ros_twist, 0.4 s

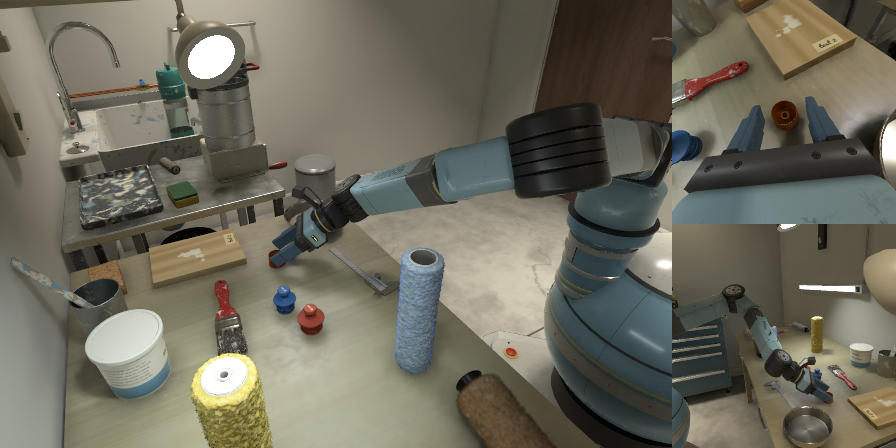R 902 284 36, 76 29 -58, 36 -93 0, 59. Camera 522 1000 605, 27 -81 -53, -95 -30 -2

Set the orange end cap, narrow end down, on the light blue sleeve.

twist: {linear: {x: 0.009, y: 0.004, z: -0.026}, angular: {x: 0.00, y: 0.00, z: 0.00}}
gripper: {position: 0.059}
